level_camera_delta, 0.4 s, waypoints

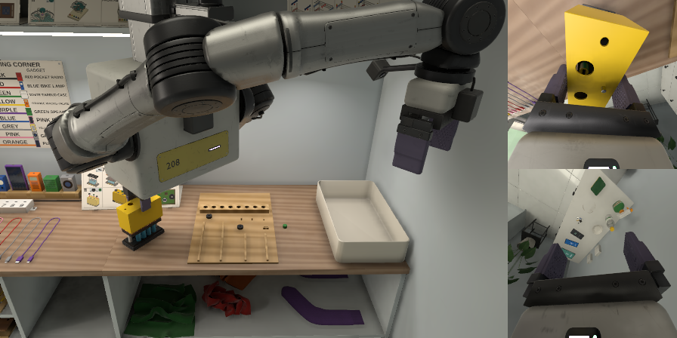R 246 220 482, 0 100 0, 69 0 72, 94. L -416 780 1181, 0 100 0, 80 0 -61, 70. Base. Camera 944, 1 47 88, 100 -2 0

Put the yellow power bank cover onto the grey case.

R500500500 L500505499500500500490 B500500500
